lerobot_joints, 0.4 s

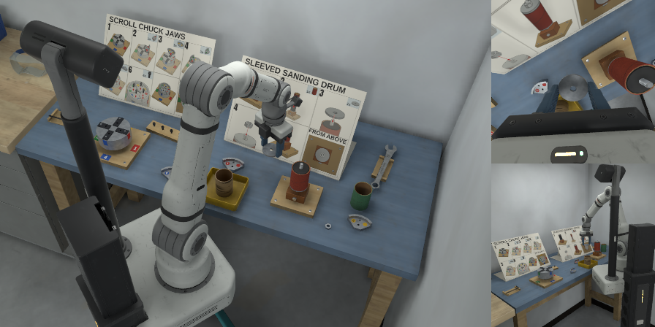R joints -23 15 118 0 47 13, 464 168 1009, 1 0 -100, 16 -99 0, 53. Torso joints 506. Base. Camera -233 -716 2203, 37 55 -75, 84 -55 1
{"j1.pos": -22.6, "j2.pos": 14.6, "j3.pos": 117.9, "j4.pos": -0.1, "j5.pos": 47.1, "j6.pos": 13.3, "grip.pos": 48, "t1.pos": 506.4, "forward.pos": 0.0, "left.pos": 0.0, "turn_left.pos": 0.0}

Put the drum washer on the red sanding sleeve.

{"j1.pos": -13.8, "j2.pos": 9.3, "j3.pos": 114.4, "j4.pos": 0.3, "j5.pos": 56.1, "j6.pos": -25.6, "grip.pos": 39, "t1.pos": 506.4, "forward.pos": -0.2, "left.pos": 0.0, "turn_left.pos": 0.0}
